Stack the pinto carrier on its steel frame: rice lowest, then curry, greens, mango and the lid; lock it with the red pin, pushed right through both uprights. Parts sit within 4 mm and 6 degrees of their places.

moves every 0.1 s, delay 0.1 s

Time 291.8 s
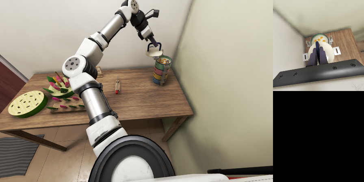C549 R530572406565576507511500401009e451557327

hold
R507500501
R516501502
R530501503
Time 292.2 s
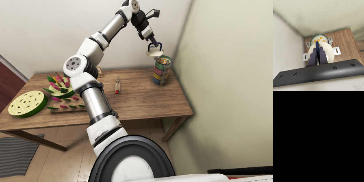C549 R533572406565576507511500401009e452557329

R538502505
R536502504501499500500
R526503503501499500500
R514505501
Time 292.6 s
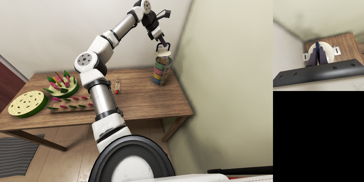C549 R547573408564576508512500401009e460556333

R505508501
R501510500
R500509500
R500507500
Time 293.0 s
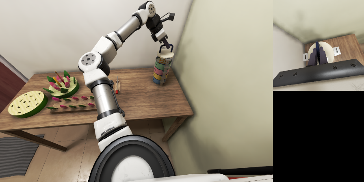C549 R549576408564576508512500401009e460558333

R500506500
R500504500
hold
hold
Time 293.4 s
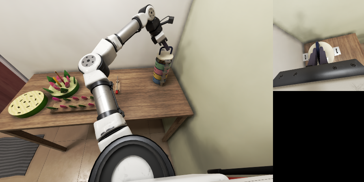C549 R550578408564576508512500401009e460559333

R500505500
R500511500
R499514500
R499513500
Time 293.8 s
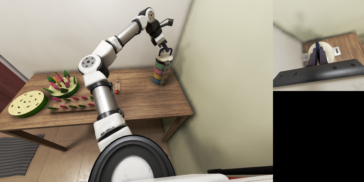C549 R550582408564576508512500401009e459561333

R499510500
R500506500
hold
hold
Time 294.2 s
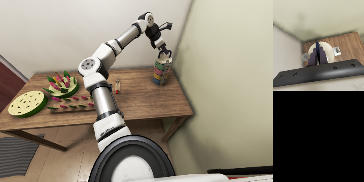C549 R549585408565576508512501401009e458563333

R500500500500500500500
hold
hold
hold
R500500500500500500516
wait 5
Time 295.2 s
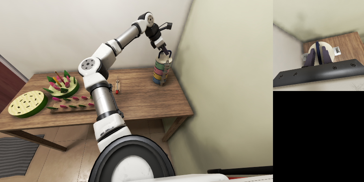C549 R549585408565576508512501401025e458563333

hold
R498496500
R495489500500500501500
R490478499
R486469498500499500500
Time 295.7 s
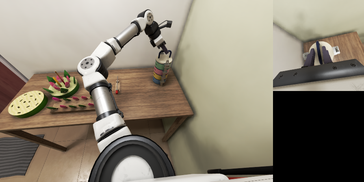C549 R547580408564576508512501401025e458560333

R476474496500494500500
R468486493500489501500
R462500491500485502500
R461509488499483502511
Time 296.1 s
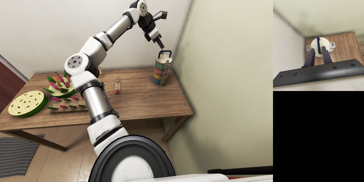C549 R535573405561577517526501403025e448556325

R462518486499482502500
R464522485499481502500
R466525485499481501500
R468527484499481501500
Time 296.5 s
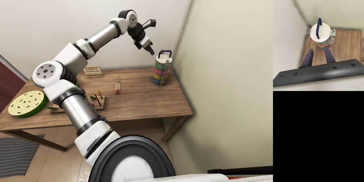C549 R519582399552579532552501414036e433555311

R468528484499481502500
R468528483499482502500
R468528483498482501500
R468528483498481501500
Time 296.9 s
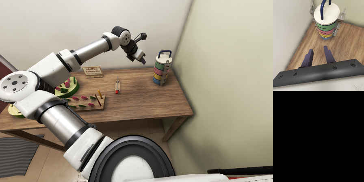C549 R506594392540580544573501432036e424553296

R468528483498481502500
R468528483498481502500
R468528483498481501500
R468529482499481501500
